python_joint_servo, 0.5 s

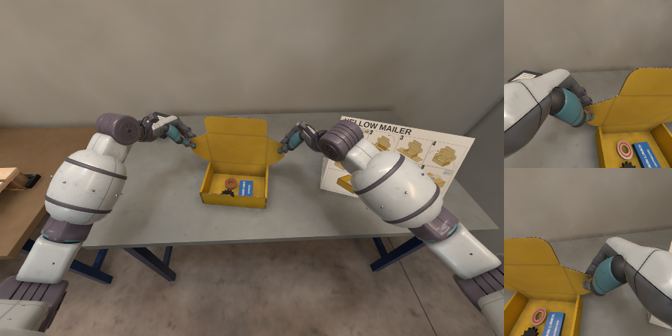R joints 48 40 -40 115 35 -63 75, 701 -73 988, 11 59 -80, 98 -19 -1, 0, tips 20 48 153, 25 65 155, 6 67 154. L joints 33 37 -6 108 52 -68 39, 711 266 986, 8 -59 -81, -99 -14 0, 0, tips 22 -49 153, 32 -65 155, 6 -67 154. Torso joints 525. Base. Head 3 49. Camera 158 5 1497, 65 4 -76, 6 -100 0
right.servo_j([0.837, 0.698, -0.691, 2.014, 0.606, -1.097, 1.309])
right.gripper.move(0.000)
right.move_thumb(0.020, 0.048, 0.153)
right.move_index(0.025, 0.065, 0.155)
right.move_middle(0.006, 0.067, 0.154)
left.servo_j([0.567, 0.640, -0.103, 1.891, 0.915, -1.190, 0.676])
left.gripper.move(0.000)
left.move_thumb(0.022, -0.049, 0.153)
left.move_index(0.032, -0.065, 0.155)
left.move_middle(0.006, -0.067, 0.154)
torso.move(0.525)
base.move(0.000, 0.000, 0.000)
head.move(0.060, 0.859)

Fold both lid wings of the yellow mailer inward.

right.servo_j([0.764, 0.565, -0.702, 2.140, 0.180, -1.438, 1.694])
right.gripper.move(0.001)
right.move_thumb(0.026, 0.076, 0.141)
right.move_index(0.029, 0.045, 0.146)
right.move_middle(0.007, 0.058, 0.150)
left.servo_j([0.462, 0.516, -0.079, 2.099, 0.438, -1.309, 1.105])
left.move_thumb(0.025, -0.077, 0.141)
left.move_index(0.029, -0.047, 0.146)
left.move_middle(0.006, -0.057, 0.149)
